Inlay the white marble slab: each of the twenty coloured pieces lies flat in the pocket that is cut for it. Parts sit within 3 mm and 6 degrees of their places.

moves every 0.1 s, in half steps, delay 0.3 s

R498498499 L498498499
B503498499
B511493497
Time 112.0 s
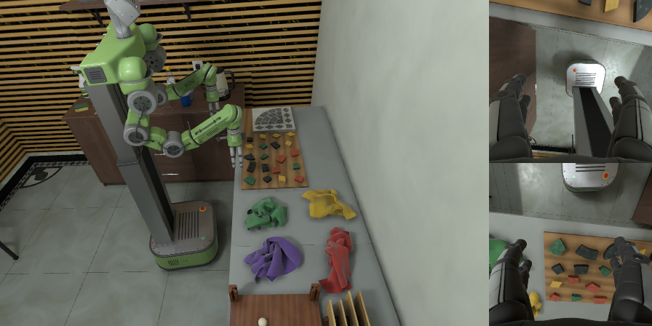C543 R476741524500600500488500599126t518426647i518574647m482574647r482426647e405705508 L444728607500600500512500401126t518574647i518426647m482426647r482574647e372691602

B521485493
B531478490
B539473487
B546468485
R505504497 L505502497 B550465484
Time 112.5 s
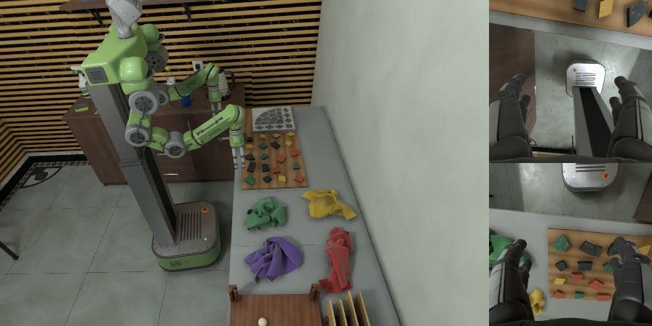C543 R480740519501600500489501599126t518426647i518574647m482574647r482426647e410705505 L450727603501600499511499401126t518574647i518426647m482426647r482574647e377690600

B552463483
B551464483
B548466484
B544469486
B537474488
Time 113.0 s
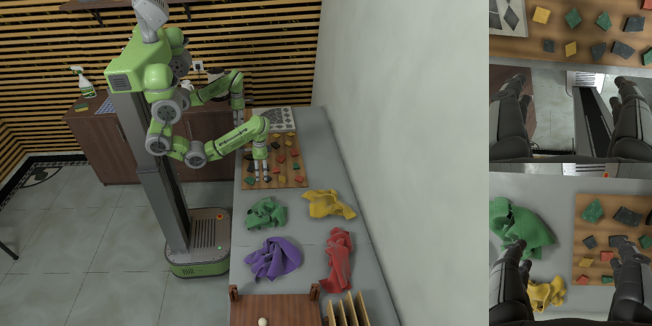C543 R508741496500600500495500600126t518426647i518574647m482574647r482426647e434705488 L483728581500600500505500400126t518574647i518426647m482426647r482574647e406691584

B528481491
B518488494
B508494497
hold
hold
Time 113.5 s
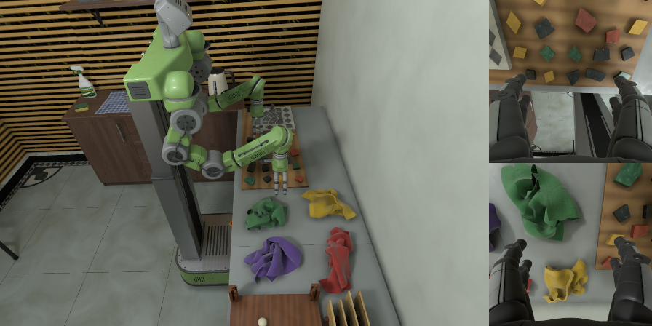C543 R527741477499600501500499600126t518426647i518574647m482574647r482426647e453705472 L506728563500600500500500400126t518574647i518426647m482426647r482574647e431690569

hold
hold
hold
hold
hold
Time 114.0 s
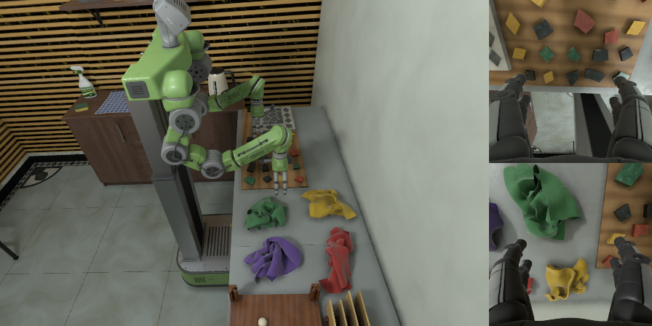C543 R526740477500600500500500600126t518426647i518574647m482574647r482426647e455705470 L505728564500600500500500400126t518574647i518426647m482426647r482574647e433690568

hold
hold
R503498492500502500500 L500502500500502500500t500495500i500505500m500505500r500495500
R514498478500508500500 L507506495500504500500t500489500i500511500m500511500r500489500
R530498450500516500500e524488491 L518514489500510500500t500489500i500512500m500512500r500488500
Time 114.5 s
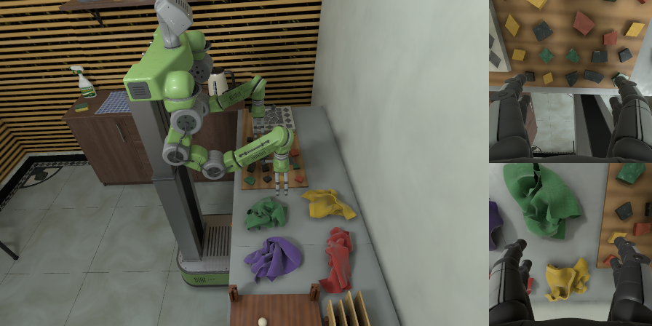C543 R527741477500600500500500600126t518426647i518574647m482574647r482426647e456705470 L506728563500600500500500400126t518574647i518426647m482426647r482574647e434690568

R542498422500524500500 L524522486500516500500t500491500i500511500m500511500r500489500
R542498397500530498500 L531524481500518498500t500494500i500511500m500511500r500489500
R532496386498532498500 L532526477500520498500t500495500i500511500m500511500r500489500e533526497
R515494379498534498500 L528528474500520500500t500495500i500511500m500511500r500489500
R499494376498534500500 L525528471500520500500t500493500i500511500m500511500r500489500
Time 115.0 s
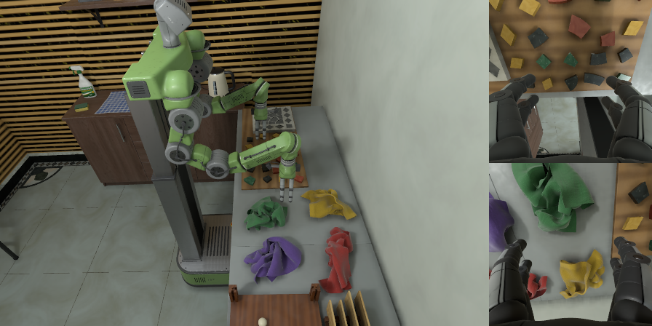C543 R534740464499600501514500599126t518426647i518574647m482574647r482426647e461703468 L511731561500600500491500400103t518560647i518441647m482441647r482559647e437692568

R482494378498534500500 L519526469500522498500t500492500i500511500m500511500r500489500e519506497
R470496380498534500500 L513526466498522498500t500491500i500512500m500512500r500489500e513502496
R457496384498534500500 L512528463498520498500t500491500i500512500m500512500r500488500e513506496
R447496387498534500500 L514528464498520498500t500491500i500511500m500511500r500489500
R440494392498534500500 L512528463498522498500t500492500i500505500m500505500r500495500
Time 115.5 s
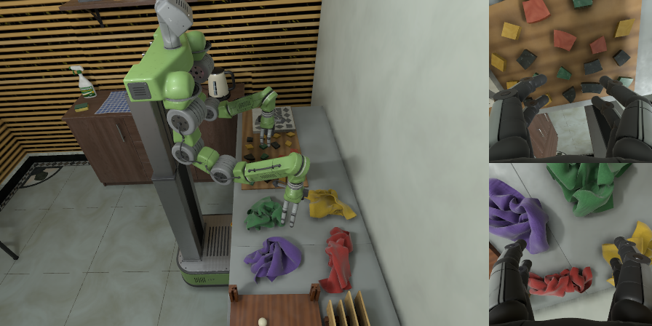C543 R536740431500600501544500590126t518426647i518574647m482574647r482426647e468702458 L518739553499600501471501404075t518549647i518458647m482458647r482542647e445697566

R431496398498534500500 L508528463498522500500t500489500i500504500m500504500r500496500
R424496405498534500500 L502528462500520500500t500499499i500503499m500503499r500497499
R417494410498534500500 L496528463500520498500t500496499i500509498m500509498r500491498
R410494415498534502500 L492528462498520498500t500497500i500501500m500501500r500499500
R405496421498534502500 L487528464498520500500t500495500
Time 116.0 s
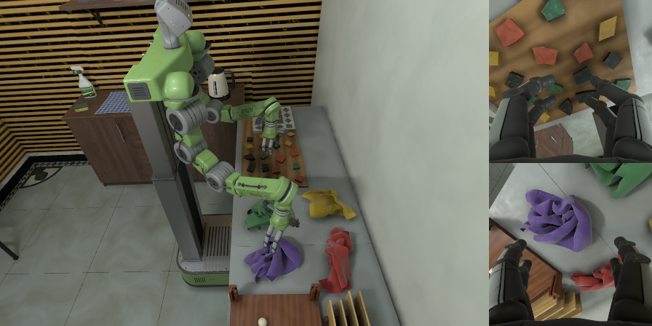C543 R520739401501600501570499571126t518426647i518574647m482574647r482426647e465702449 L522747542499600500453500412049t518534647i518470647m482470647r482530647e449699565

R403496422498534502500 L485528465498522500500t500496500
R404496425500534500500 L485528465498522498500i500503499m500503499r500497499
R412496430500530500500 L483528465498520498500t500498500i500499500m500499500r500501500
R422496439498526502500 L479528464500520500500r500501500
R447496462498518502500 L479528466500520500500
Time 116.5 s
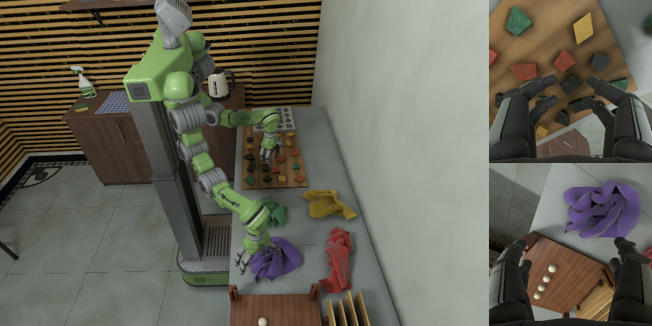C543 R496738378501600500589499545126t518426647i518574647m482574647r482426647e458702441 L519755532500600500436500423042t518530646i518472647m482472647r482528647e449702563

R472498482498510502500 L481526469498520500500
R489496494 L480524473498520500500
R496496501 L482518475498518500500
R497498504500500500500 L486514484500512500500
L491510493
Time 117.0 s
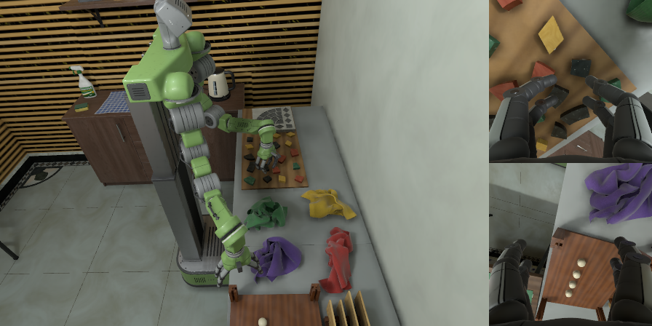C543 R481738366501600500596499528126t518426647i518574647m482574647r482426647e454701434 L514763522500600500423500436041t518529646i518472647m482472647r482528646e449705562

L496506497498502500500
hold
hold
L497498504
hold
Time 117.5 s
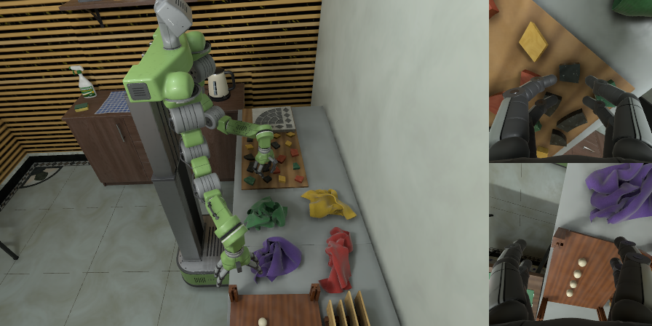C543 R481738366500600500596500528126t518426647i518574647m482574647r482426647e454701434 L512767518500600500418500443041t518529646i518472647m482472647r482528646e448706562

hold
hold
R497496504 L495498503
hold
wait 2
R498498502 L502518502
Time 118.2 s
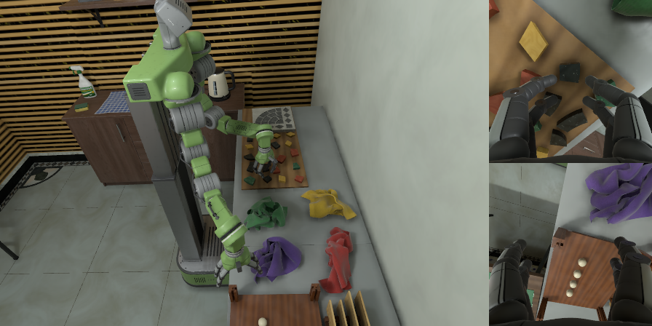C543 R481738366500600500596500528126t518426647i518574647m482574647r482426647e454701434 L512766519500600500418500442041t518529646i518472647m482472647r482528646e448706562

L501534504500502500500
L501538504
L500532502
L498518502
hold
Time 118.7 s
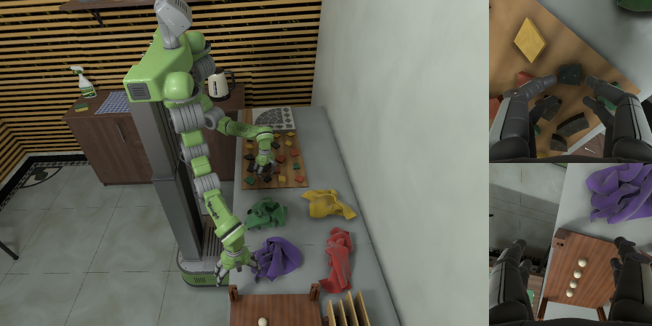C543 R481738366500600500596500528126t518426647i518574647m482574647r482426647e454701434 L512771519500600500418500443041t518529646i518472647m482472647r482528646e448708562

L498500502
Lt500498500i500503500m500503500r500498500
Lt500495500i500505500m500505500r500495500
Li500505500m500505500
Lt500496500i500505500m500505500r500496500
Lt500499500i500501500m500501500r500499500
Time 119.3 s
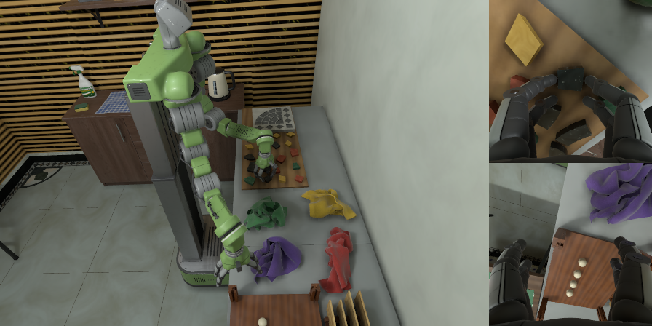C543 R481738366500600500596500528126t518426647i518574647m482574647r482426647e454701434 L512775519500600500418500443040t518528646i518472647m482472647r482528646e448709562

Lt500496499i500506498m500505499r500495499
Lt500492497i500512496m500509497r500491497
Lt500490497i500514495m500512496r500488496
Lm500508497r500492497
Lt500490497i500515496m500505498r500495499
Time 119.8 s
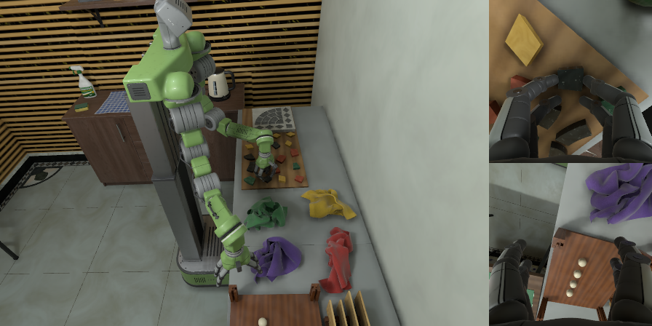C543 R481738366500600500596500528126t518426647i518574647m482574647r482426647e454701434 L512775519500600500418500443034t518525647i518475647m482479646r482521646e448709562

Li500514496
Lm500501500
hold
L498496502
L498480502
L499464504500498500500
L501454508500492500500
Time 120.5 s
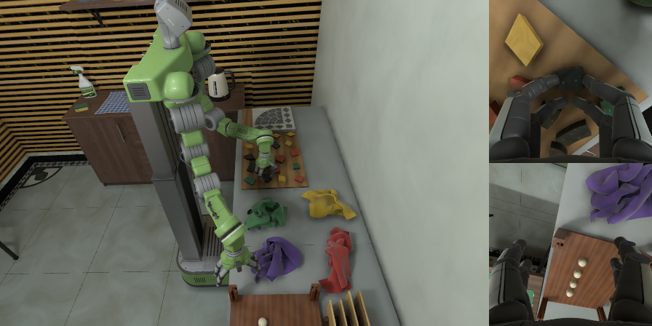C543 R481738366500600500596500528126t518426647i518574647m482574647r482426647e454701434 L512775519500600500418500443032t518524646i518476646m482490642r482510643e448709562

L506454515500482500500
L513464532500460500500
L523478550500438500500
L529490561500424502500
L532496568502416500500
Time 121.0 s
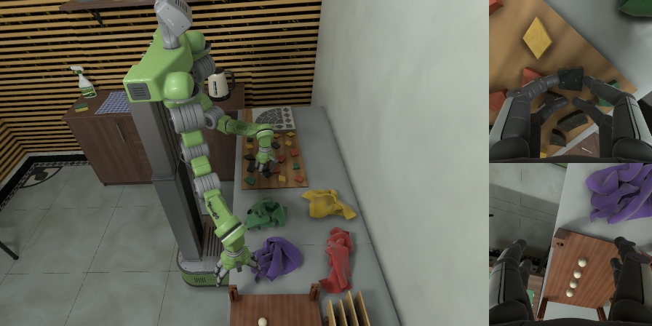C543 R481738366500600500596500528126t518426647i518574647m482574647r482426647e454701434 L513766520500600500422500438032t518524646i518476646m482490642r482510643e448707562

L532500568502414500500
L532500568500414500500
L532498568500414500500
L532498568502414498500
L532498568502414498500
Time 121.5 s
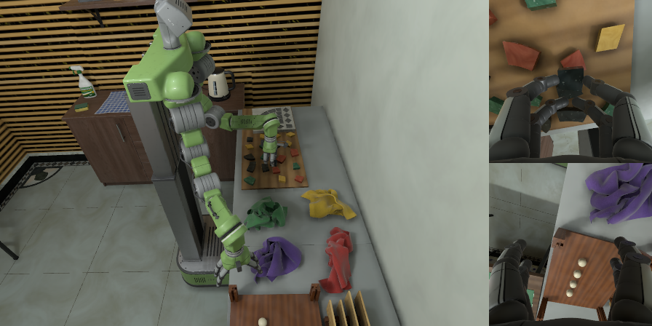C543 R481738366500600500596500528126t518426647i518574647m482574647r482426647e454701434 L521763536500600500481500402032t518524646i518476646m482490642r482510643e449707564

L532498568502414500500
L532498568502414500500
L528498569502414498500
L521498572500414498500
L513498573500414498500
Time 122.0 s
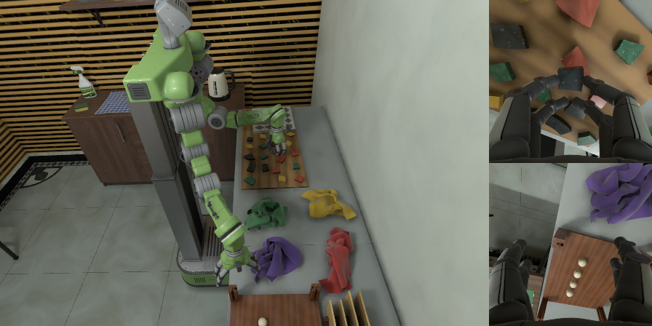C543 R481738366500600500596500528126t518426647i518574647m482574647r482426647e454701434 L530763554499600500559500419032t518524646i518476646m482490642r482510643e455709565

L503500573502414500500
L495500574502414500500
L488498575502414500500
L484498575502416500500
L482500574502416500500
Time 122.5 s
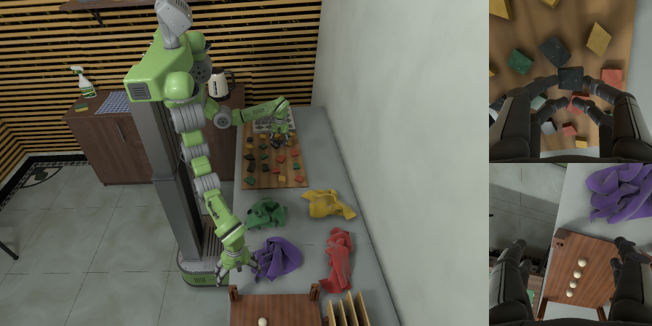C543 R481738366500600500596500528126t518426647i518574647m482574647r482426647e454701434 L536763574500600500599500488032t518524646i518476646m482490642r482510643e459711569

L481500574500414498500
L479498572500414498500
L475498571502414500500
L469500570502414502500
L467500570500412500500
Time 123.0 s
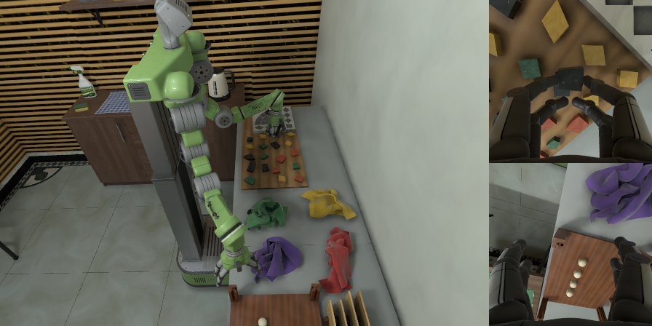C543 R481738366500600500596500528126t518426647i518574647m482574647r482426647e454701434 L532763594500600500577500564032t518524646i518476646m482490642r482510643e459713573

L463500567500414500500
L464498565502414500500
L462498565502414502500
L463498567500414500500
L463500567500414500500
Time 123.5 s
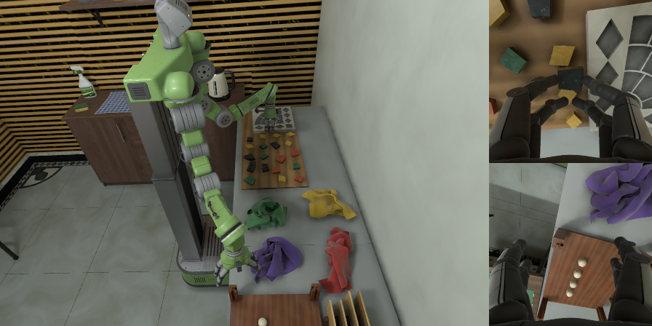C543 R481738366500600500596500528126t518426647i518574647m482574647r482426647e454701434 L524763612501600500506500600032t518524646i518476646m482490642r482510643e457715577

L463500567500414500500
L463502567502414500500
L464504565502416502500
L465508559500422502500
L470512552500432500500
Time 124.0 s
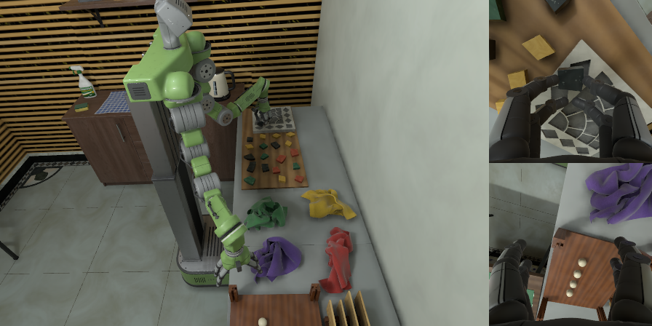C543 R481738366500600500596500528126t518426647i518574647m482574647r482426647e454701434 L514763630501600499431501572032t518524646i518476646m482490642r482510643e457716582

L480514535502454500500
L489510519502476500500
hold
L498500500
L498500500
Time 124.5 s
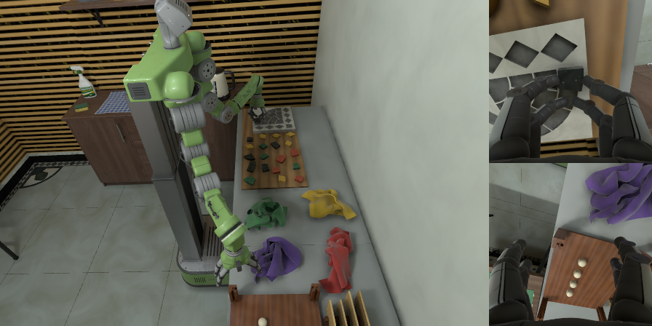C543 R481738367500600500596500528126t518426647i518574647m482574647r482426647e454701434 L506766645500600500401500515032t518524646i518476646m482490642r482510643e457717587

hold
hold
L500504500
L502508502
L504508503
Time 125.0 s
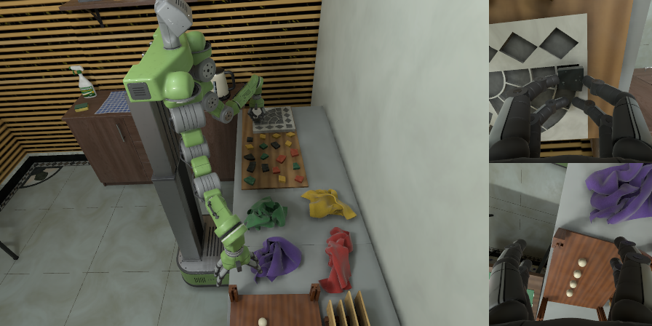C543 R481738366500600500596500528126t518426647i518574647m482574647r482426647e454701434 L506766646500600500401500512032t518524646i518476646m482490642r482510643e457717588

L502508500
L500510500
L498510502
L498508502
L498508500t500491497i500512497
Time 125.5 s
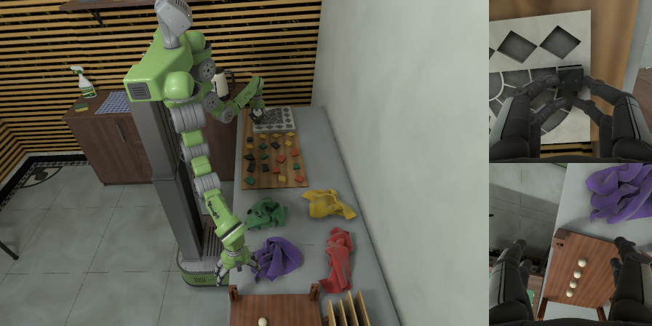C543 R481738367500600500596500528126t518426647i518574647m482574647r482426647e454701434 L507769646500600500401500512032t518524646i518476646m482490642r482510643e458717588

L498506500t500496499i500505499
Lt500501500i500499500
Lt500501500m500499500r500501500
Lt500502500i500499500m500497500r500503500
Lt500503500i500498500
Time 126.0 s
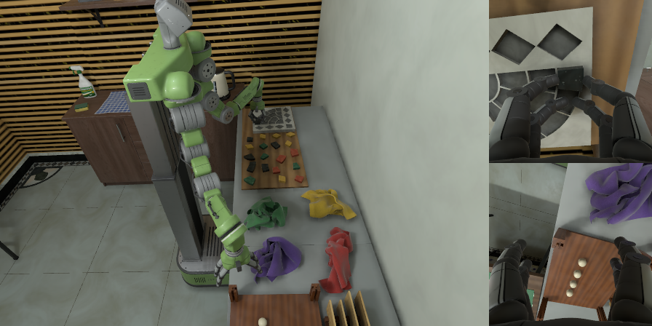C543 R481738366500600500596500528126t518426647i518574647m482574647r482426647e454701434 L507771646500600500401500512033t518525646i518476646m482490642r482510643e457718588

Lt500505500i500496500m500494501r500506501
Lt500505501m500488503r500512503
Lt500505500i500499500m500487503r500513503
Lm500490502r500510502
Lt500502500m500494501r500506501
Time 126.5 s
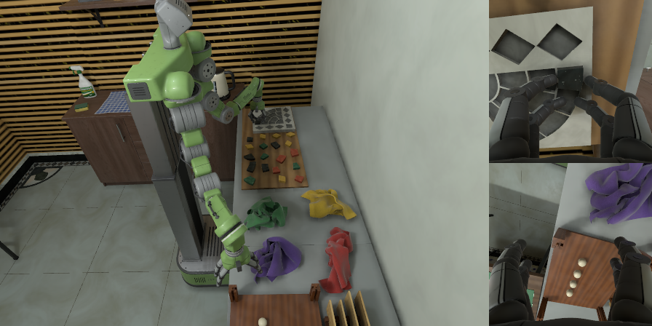C543 R481738366500600500596500528126t518426647i518574647m482574647r482426647e454701434 L507771646500600500401500512042t518529646i518472647m482485643r482515643e457718588

Lt500498500
Lt500496500m500498501r500503501
Lm500498501
hold
Lr500502500
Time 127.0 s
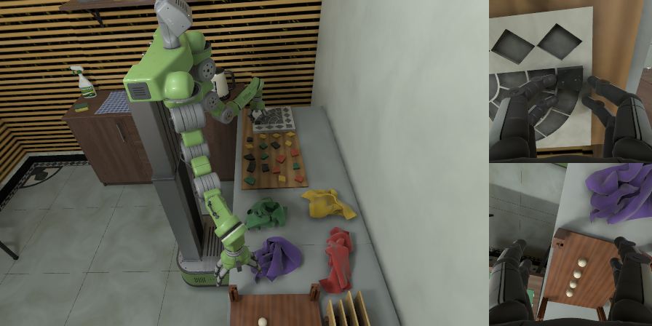C543 R481738366500600500596500528126t518426647i518574647m482574647r482426647e454701434 L507771646500600500401500512045t518532646i518471647m482473646r482527646e457718588

Lm500498500
hold
L498502498
Lm500498501
L498502500
Lr500500501
L498502500500500500500
L498498500
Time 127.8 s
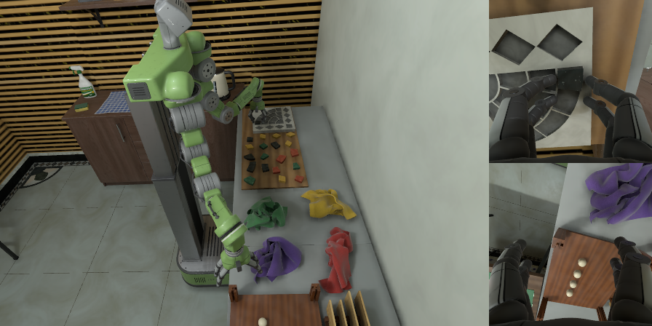C543 R481738366500600500596500528126t518426647i518574647m482574647r482426647e454701434 L507771646500600501401500512042t518529646i518471647m482472646r482529646e457718587

L498486500
L500474500500502500500t500501500i500498500m500498500r500502500
L503468492500510500500
L509470479498526500500m500500499
L521478457498548500500t500501500
L531486440498568500500
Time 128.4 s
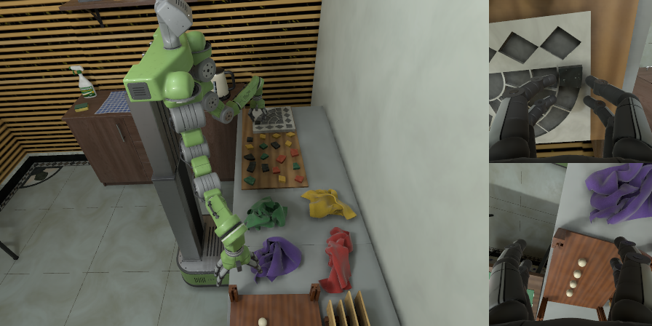C543 R481738367500600500596500528126t518426647i518574647m482574647r482426647e454701434 L507767646500600501401500513043t518529646i518470647m482470647r482530647e457717587

L535494429498582500500
L536498425500588500500
L538500425500590500500
L538500425498590500500
L538500425498588500500
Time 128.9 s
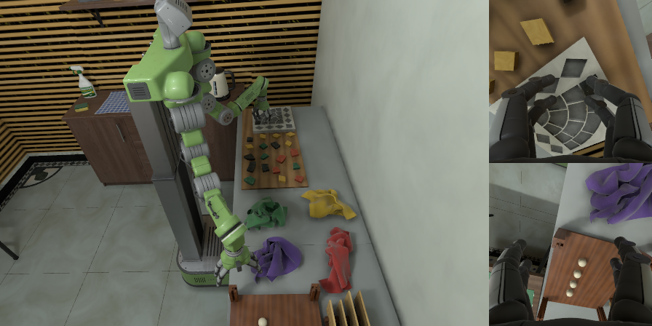C543 R481738366500600500596500528126t518426647i518574647m482574647r482426647e454701434 L515763631500600500424500565045t518531646i518469647m482470646r482531647e457716583

L538500425498588500500
L538500425498588500500
L534500422498588500500
L531498420498590498500
L527498419498590498500
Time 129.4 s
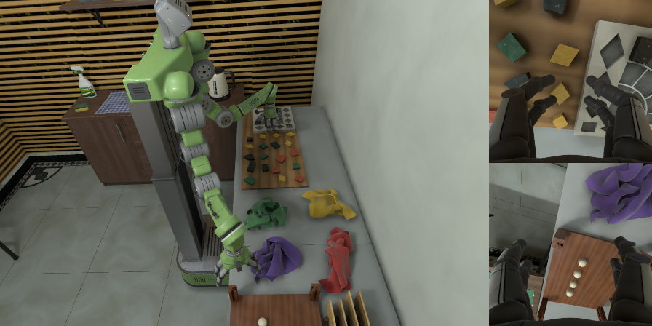C543 R481738366500600500596500528126t518426647i518574647m482574647r482426647e454701434 L526763610500600500498500600045t518531646i518469647m482470646r482531647e458716577

L525498419498588498500
L521500418498588500500
L520500420500588500500
L520500420500588500500
L521498418498590500500
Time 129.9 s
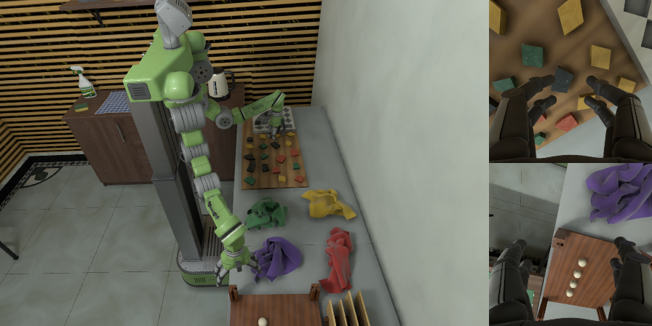C543 R481738366500600500596500528126t518426647i518574647m482574647r482426647e454701434 L534763588500600500574500568045t518531646i518469647m482470646r482531647e459714572

L521498418498588500500
L523498419498588498500
L523498419498588498500
L522498420498588500500
L522498420498588500500
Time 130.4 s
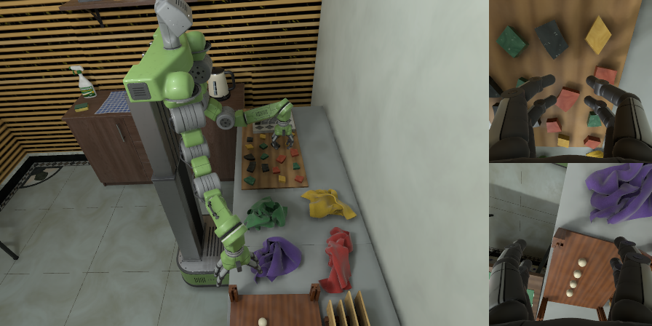C543 R481738366500600500596500528126t518426647i518574647m482574647r482426647e454701434 L540763565500600501599501490045t518531646i518469647m482470646r482531647e463712567

L523498419498590500500e530478474
L524498421498588500500e533476471
L524498421498588500500
L524502421498588498500
L525504419498590498500
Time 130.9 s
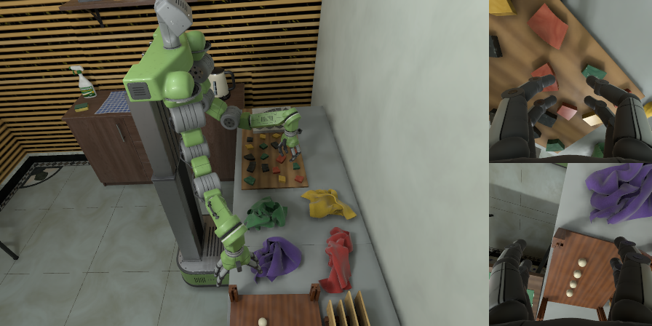C543 R481738366500600500596500528126t518426647i518574647m482574647r482426647e454701434 L547763542500600501558501419045t518531646i518469647m482470646r482531647e471707561

L524510423498586500500
L523518431498578500500
L519524444496564499500
L509522465496540497500
L504516486498518498500
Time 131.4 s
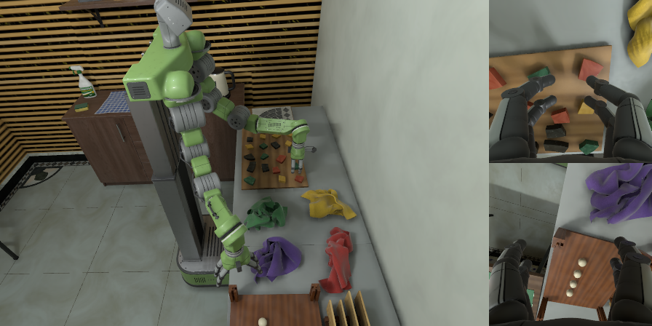C543 R481738366500600500596500528126t518426647i518574647m482574647r482426647e454701434 L554765520499600501480501402045t518531646i518469647m482470646r482531647e482701551

L500508498498506498500
hold
hold
hold
hold
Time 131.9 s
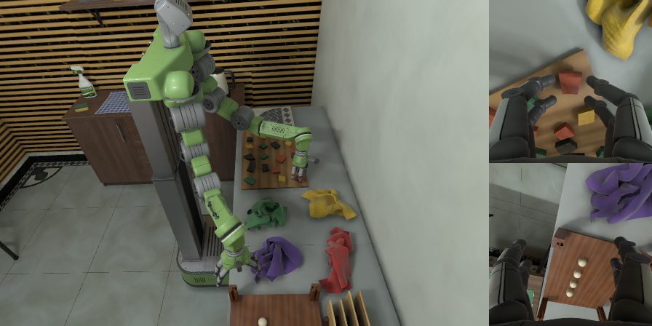C543 R481738366500600500596500528126t518426647i518574647m482574647r482426647e454701434 L556770513500600500455500411045t518531646i518469647m482470646r482531647e486699546

hold
L497498504
hold
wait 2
L498510502
L498520500502500500500
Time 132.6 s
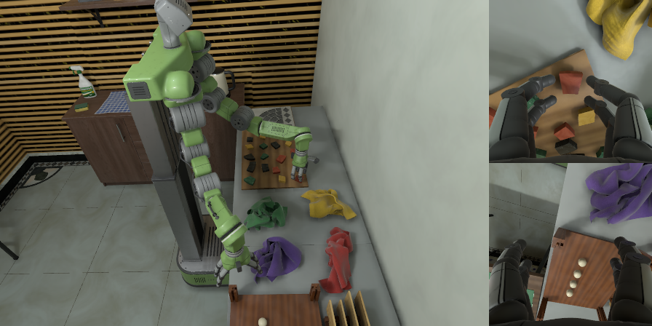C543 R481738366500600500596500528126t518426647i518574647m482574647r482426647e454701434 L556769513500600500455500411045t518531646i518469647m482470646r482531647e486699546

L498522500
L500518502
L497512504
hold
hold
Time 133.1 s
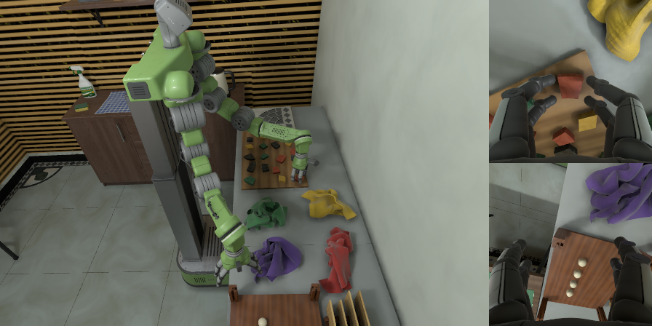C543 R481738366500600500596500528126t518426647i518574647m482574647r482426647e454701434 L556773513500600501455501411045t518531646i518469647m482470646r482531647e487699545

Lt500498500i500503500m500502500r500496499
Lt500495500i500505500m500504500r500494499
Li500505500m500504500
Lt500495500i500505500m500504500r500495500
Lt500501500i500500499m500504500r500496500
Lt500501500i500499500m500504501r500496501
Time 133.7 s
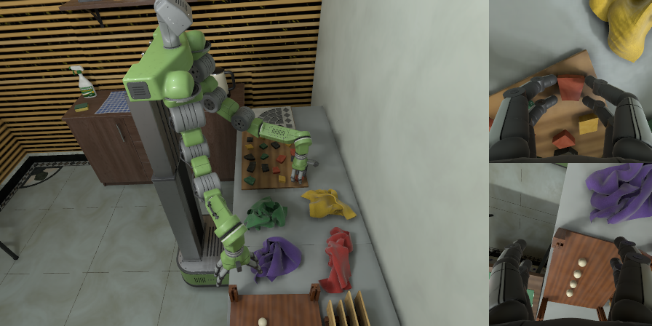C543 R481738366500600500596500528126t518426647i518574647m482574647r482426647e454701434 L556775513500600501455501411039t518527646i518472647m482472646r482527646e487700545

Lm500504501r500496501
Lm500505500r500495500
Lm500506500r500494500
Lt500499500i500502500m500503499r500497499
Lt500495498i500507498m500507497r500492497
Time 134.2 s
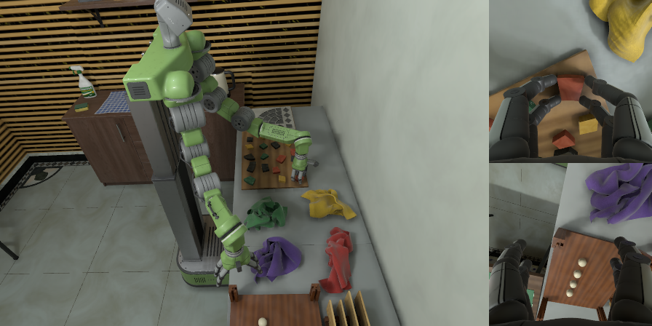C543 R481738366500600500596500528126t518426647i518574647m482574647r482426647e454701434 L556775513500600501455501411040t518528647i518472647m482478647r482521647e487700545

Lt500491498i500512497m500512495r500487495
Lt500490498i500514496m500515495r500485495
Lt500492498
Lr500486495
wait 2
L498480502
L497462504500498500500
L496452512500492500500
